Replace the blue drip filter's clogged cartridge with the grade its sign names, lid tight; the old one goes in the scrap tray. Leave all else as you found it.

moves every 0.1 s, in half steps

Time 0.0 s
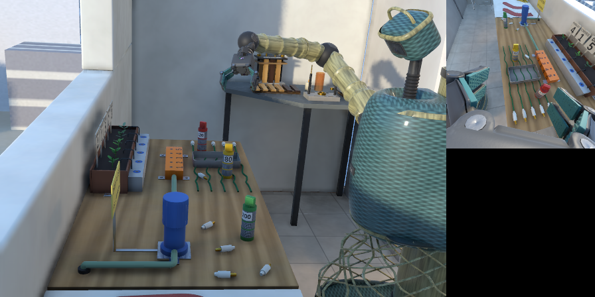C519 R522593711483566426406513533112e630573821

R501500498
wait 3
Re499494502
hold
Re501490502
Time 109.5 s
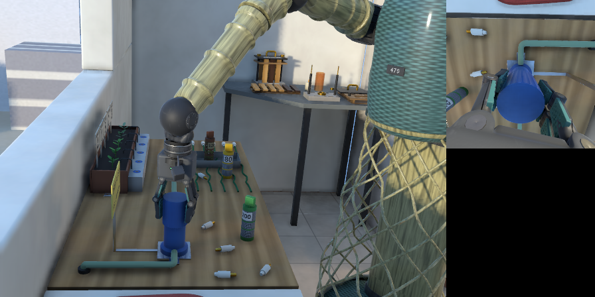C519 R480629510500600500402500520065e544502585

hold
hold
R502494501499502502500
R502472501495504503500
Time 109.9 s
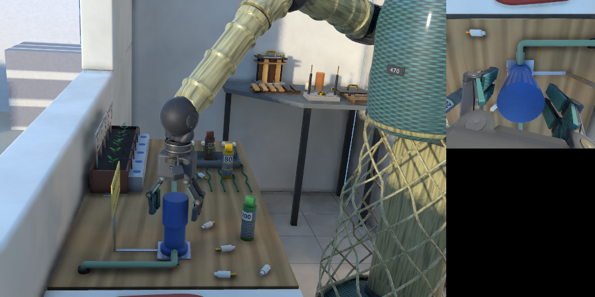C519 R480628510500600500402500521090e545501585

R500448500489510503500
R498428499482516503500
R503424503480520504500
R513426514479520508500
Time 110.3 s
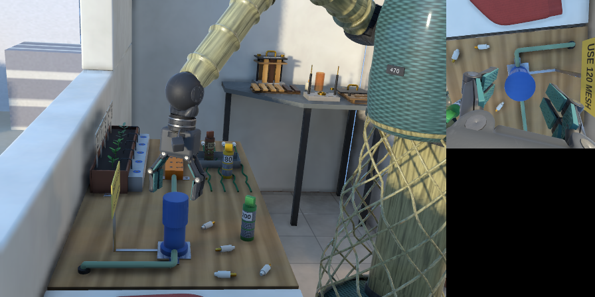C519 R480613511495599487406500533090e546486589

R526434526479520508500e517394541
R535442537479522508500
R539450545479522508500e533404535
R539460545481520509500e543416523
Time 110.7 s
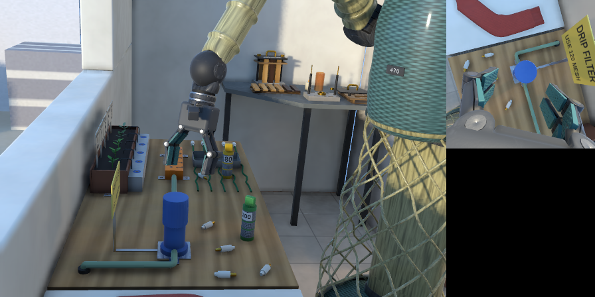C519 R488602519485595473412500548090e552464597

R534466539483516509500e541432516
R520482523490510505500
hold
R498502499
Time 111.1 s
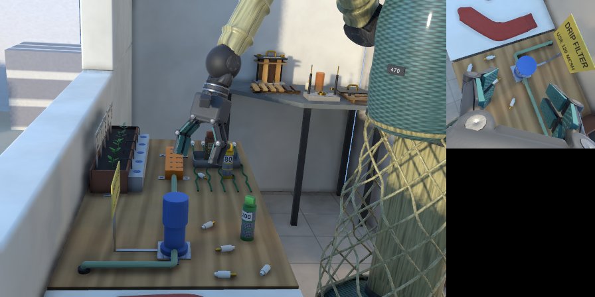C519 R491598523480592468415500553090e557454600

hold
hold
hold
R502500501
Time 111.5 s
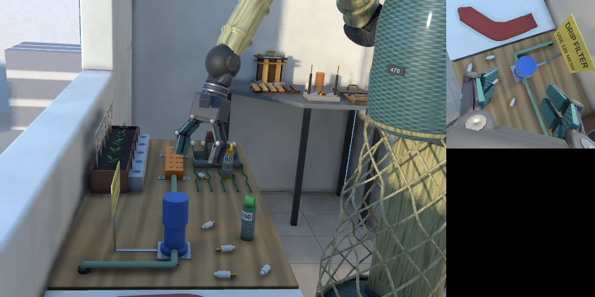C519 R491598523480593468415500553090e557454599

hold
hold
hold
hold
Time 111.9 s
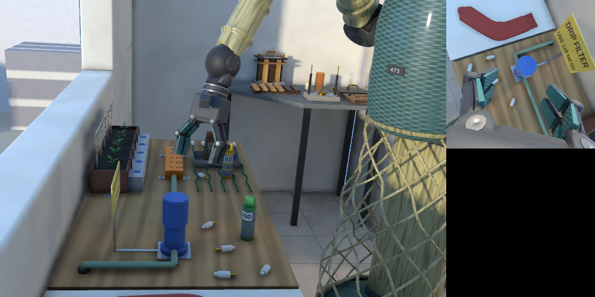C519 R492598523480593468415500553090e557454599

hold
hold
hold
hold
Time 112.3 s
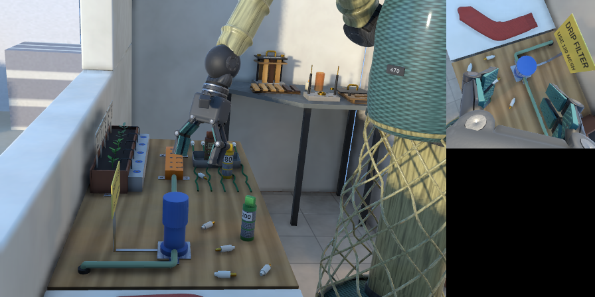C519 R492598523480593468415500553090e557454599

hold
hold
hold
hold
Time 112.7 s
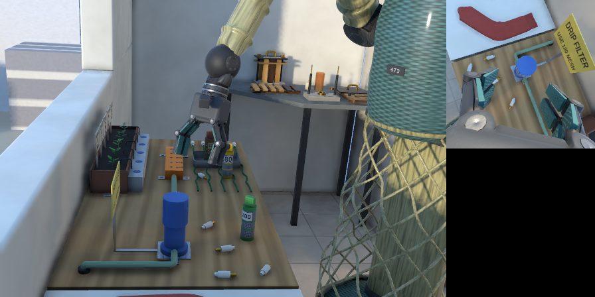C519 R492598523480593468415500553090e557454599

done
